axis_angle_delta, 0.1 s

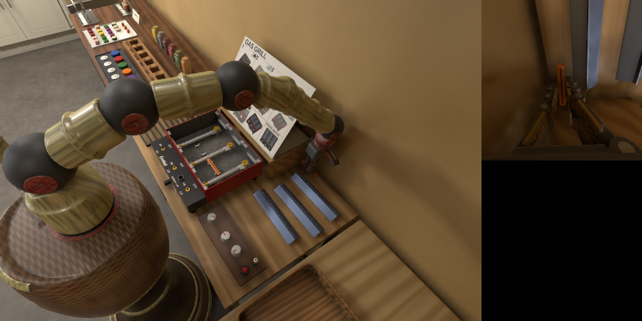R 772 -277 51, 11 12 -99, -95 30 -6, 13. Base. Camera 79 -542 946, 45 43 -78, 69 -72 0

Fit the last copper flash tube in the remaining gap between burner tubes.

position: -0.8 -0.9 6.7; rotation: 0.33 0.91 0.25 0.4; gripper: 0.7
base: 0.0 0.0 0.0
